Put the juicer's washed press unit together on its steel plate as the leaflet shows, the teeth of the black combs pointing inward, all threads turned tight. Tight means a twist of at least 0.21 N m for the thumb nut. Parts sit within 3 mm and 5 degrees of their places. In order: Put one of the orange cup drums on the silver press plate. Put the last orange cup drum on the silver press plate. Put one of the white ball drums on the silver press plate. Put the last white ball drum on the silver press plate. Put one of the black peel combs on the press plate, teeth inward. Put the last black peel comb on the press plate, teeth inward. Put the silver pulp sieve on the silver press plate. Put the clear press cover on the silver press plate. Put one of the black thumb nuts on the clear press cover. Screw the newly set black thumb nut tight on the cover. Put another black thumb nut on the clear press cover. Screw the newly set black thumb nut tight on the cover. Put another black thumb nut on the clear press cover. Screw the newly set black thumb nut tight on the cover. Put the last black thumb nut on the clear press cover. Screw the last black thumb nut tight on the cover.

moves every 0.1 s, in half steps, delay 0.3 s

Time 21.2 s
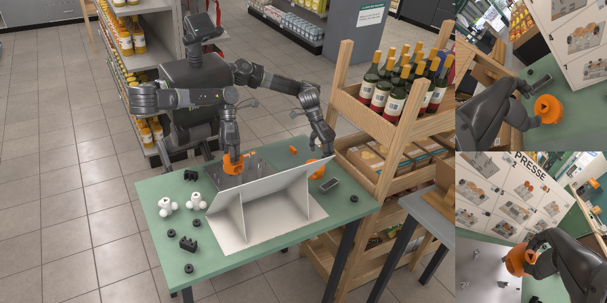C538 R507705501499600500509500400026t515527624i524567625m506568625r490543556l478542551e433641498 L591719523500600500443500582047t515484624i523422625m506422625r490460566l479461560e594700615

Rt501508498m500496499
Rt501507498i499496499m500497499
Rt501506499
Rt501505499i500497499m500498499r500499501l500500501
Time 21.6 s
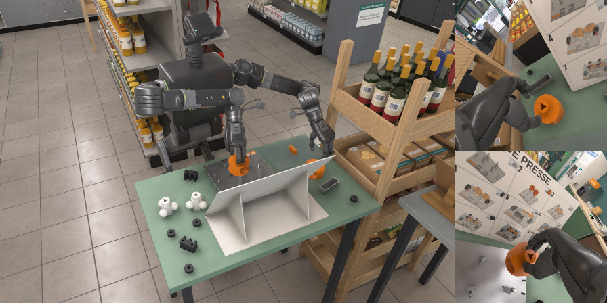C538 R510705501499600500509500400025t515527624i524567626m506568625r490543556l478542551e435642498 L591719523500600500443500582047t515484624i523422625m506422625r490460566l479461560e594700615

R499500502r500499502
R499506502501502498500l501499502
R499512502t501507498i499496499
R497514500498502499500m500497499l501500500
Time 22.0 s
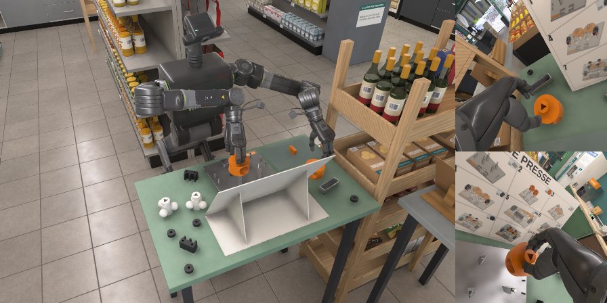C538 R510705501499600500509500400026t515526624i524567625m506568625r490543556l478542552e435642498 L591719523500600500443500582047t515484624i523422625m506422625r490460566l479461560e594700615

R497518500t501508498i499495499m500496499r499500499
R496524502t501510498i499494499m500495499l500501499
R498526503t501512497i499493498r500501498l500501499
R499528502
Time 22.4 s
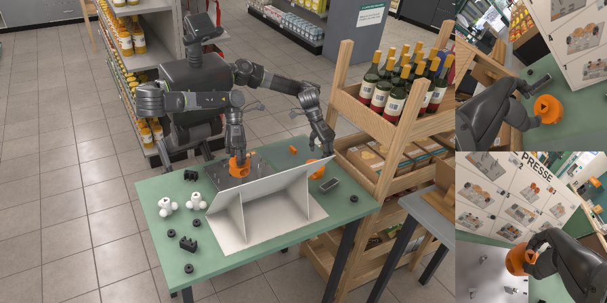C538 R510708501500600499508499400026t515527624i524567625m506569625r490542558l479541553e436644498 L591719523500600500443500582047t515484624i523422625m506422625r490460566l479461560e594700615

R497532500t501510498i499494499r500501499l500500499e510514497
R497540500i499495499e508514496
R497544500t501509498m500496499
R497546500t501508499
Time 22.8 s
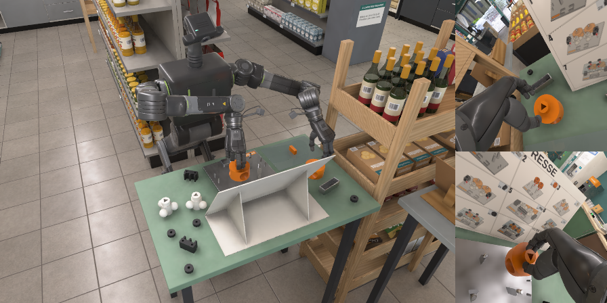C538 R510714501500600499508499400025t515527624i524567625m506568625r490543556l478542552e437647497 L591719523500600500443500582047t515484624i523422625m506422625r490460566l479461560e594700615

R497542500t501507499i500496499m500497499
R497530500t501506499m500498499r500499501l501500501
R496516502t500505499i500497499r500499502l501499502
R497504500t500504499i499498499m500499499r500499503
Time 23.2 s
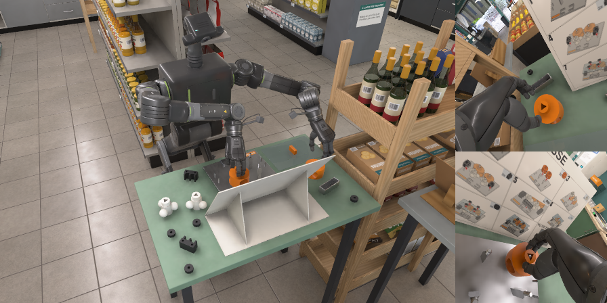C538 R510724501500600499508499400026t515527624i524567626m506568625r490543556l478542551e440652495 L591719523500600500443500582047t515484624i523422625m506422625r490460566l479461560e594700615

Rt500503499r500499503l501499503
Ri499498500m500499500r500499503
Rt501506499i499496500m500497500
L497500500t500497500i500502500m500502500
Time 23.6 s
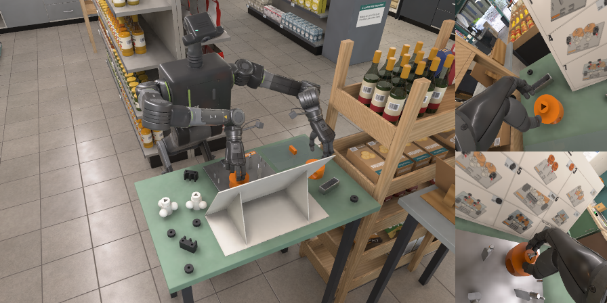C538 R510727501500600499508499400026t515527625i524568625m506569625r490542558l479541553e440653495 L591719523500600500443500582047t515484624i523422625m506422625r490460566l479461560e594700615

R498498503t500502499i500499499m500499499r500500499l500500499 L496514499i500501500m500501500
Rt500499500i500501499m500501499 L494530495t501488499i500506500m500505500r500500498l500500498
Rt500498500i500502499m500502499 L494544495t500500501i501500500m500500501r500501500l501500500
R497498500t500497500i500502500m500502500 L494546498t500492499i500504499m500504499r500500498l500500499
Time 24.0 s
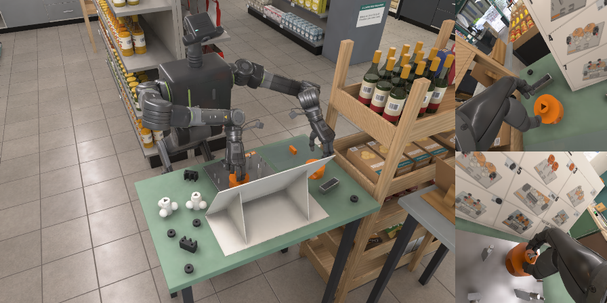C538 R510727501500600499508499400026t515527624i523568626m506569626r490541561l479540555e440653495 L591719523500600500443500582046t515484624i523422625m506423625r490460566l479461560e594700615

Rt500497500i500503500m500503500 L497538500t499501500i500502500m500502500r500500501l500500501
Rt500494500i500505500m500506500r500500501l500500501 L497526500t500497500i500504500m500505500
Rm500504500r500500502l500500502 L499514502t500498501i500503501
Rt500496500i500503500r500498503l500500503 Li500504500m500504500
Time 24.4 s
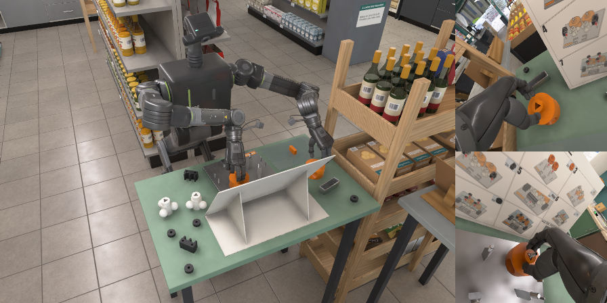C538 R510727501500600499508499400031t515524624i524570625m506571625r490541560l479540554e440653495 L590728522500600500443500582035t515476624i524426625m506426625r490460565l479461559e593703616

Rr500498503 Li500504500m500504500
Rr500499503 L497498500t500494498m500502499r500500499
Rr500501503l500500502 Lt501486496i499506499m500505498r500500497l501500497
Rr500500502 Lt501484495i499506498m500505498
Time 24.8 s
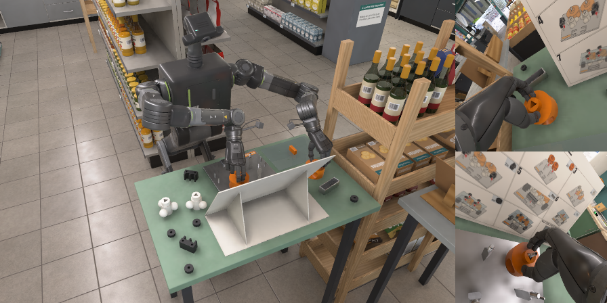C538 R510727501500600499508499400041t515519624i524575625m506575625r490540562l478540556e440653495 L590731523500600500443500582029t515475625i524430625m506431625r490460566l478461560e593704617

Rr500501502 Lt501486496i499507498r500500497
R496486499500498500500t500497500i500504500m500503500l501499501 L494486501500502500500m500505498r500500497l501500498
R490466497497492500500 L488464499500506500500t502484496i499510498m500507498r500500497l501500498
R469456485491472498500i500503500 L466440495500520500500m500508498r500500497l500500498
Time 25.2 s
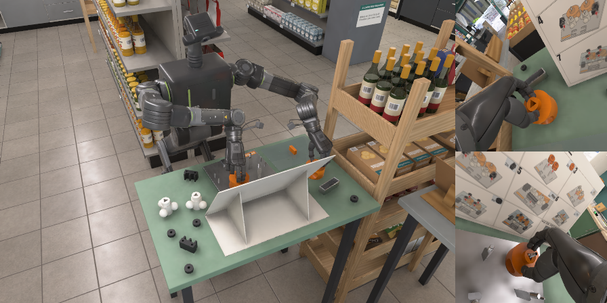C538 R510727501500600499508499400041t515519624i524575625m506575625r490540565l478540559e440653495 L590731522500600500443500582025t515472624i524431625m506433624r490460563l479461557e593704617

R437460468484442495500e378474487 L436428490498538499500r500500497l500500498
R410472454480420493500e318488488 L409430485498554499500t501485496m500507498l500500498
R400480451483410493500e283512504 L399438483500558500500t501488497i499507498m500505498r500499497l500499498
R407486454489414495500e291532525 L405446484500556500500t501491498i499505499m500503499l500499498
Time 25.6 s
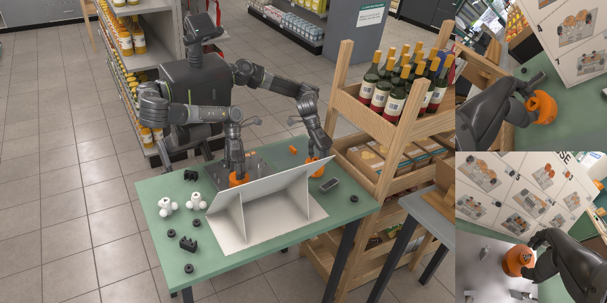C538 R507722499500600495521495402047t515516624i524578625m506578625r490540566l479539559e427649494 L586724522500600500451500587024t515472624i524431625m506433625r490460560l479461555e593702614

R427488461497430498500e342518540 L427460488500546500500t501492498i499504499
R445488470503444502500e395500542 L444470491500536500500t501493498r499499499l500499499
R455488474505450506500e426494537 L450476493500532503500t501494499m500502499l500499499
R456490472504454505500e445498531 L449478495500532503500r499498499
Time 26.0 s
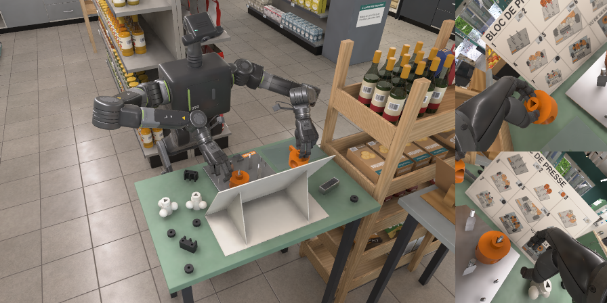C538 R488718489510599489571485432047t515516624i524578625m506578625r490540566l479539559e388652497 L567712518500600500487500599025t515472624i524431625m506433625r491459557l479460552e593700606

R454490471502456507500e455516521 L446478492500534500500t501492498i499505499m500503499
R456490472503456510500e466534510 L440478491500534500500
R456490475505454514500e478546499 L438478489499536502500t501491498i499506499m500504499
R459496478506456512500e489544494 L434480491499540502500
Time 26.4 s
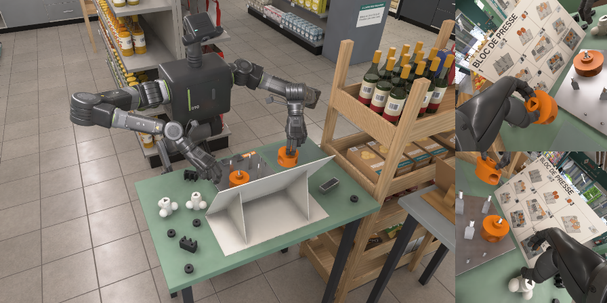C538 R479716483509599495591489459047t515516624i524578625m506578625r490540566l479539559e375652503 L557708516500600500511500599026t516473624i524431625m506433625r490458556l478459551e591699599

R469510485503466510500e494532495 L419476488500550500500
R479520492501476506500 L406476486500556500500
R488516496499486504500 L421490489500548500500
L449506495499530502500t500492499i499505499m500503500
